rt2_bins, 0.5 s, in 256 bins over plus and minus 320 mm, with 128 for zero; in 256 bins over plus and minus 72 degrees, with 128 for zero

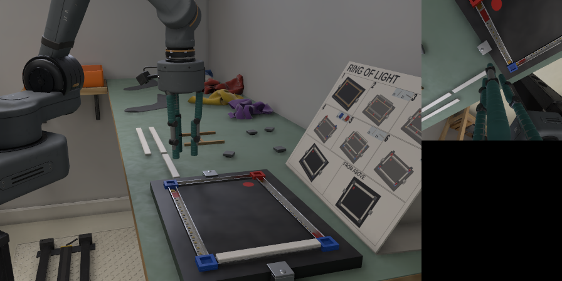R 314 -256 82, 0 -1 -100, -56 -83 1, 35. Base. Camera -425 -749 381, 83 47 -30, 50 -87 0

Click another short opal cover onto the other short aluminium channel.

0 149 158 115 128 127 160 186 128 128 128
